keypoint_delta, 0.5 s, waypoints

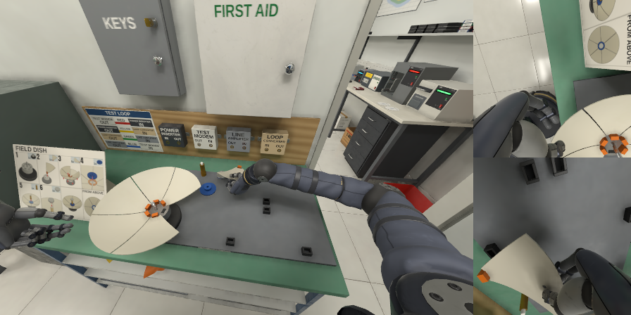R -21 482 486, -57 26 78, -11 92 -38, 0, tips 16 40 124, 23 54 125, 6 51 124, -10 43 56, -22 41 51. L -483 419 241, 81 50 30, 45 -86 23, 26, tips 15 -26 125, 23 -68 126, 7 -67 125, -10 -40 66, -21 -39 60. Base. Camera 1469, 0 61 79, 100 0 0

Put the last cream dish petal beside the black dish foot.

R519421509423507412434515408t499517493i498491496m499493496r500499500l501499501 L500500500502496501498504499i499501500m500500500r500500500l501500499 B500500500
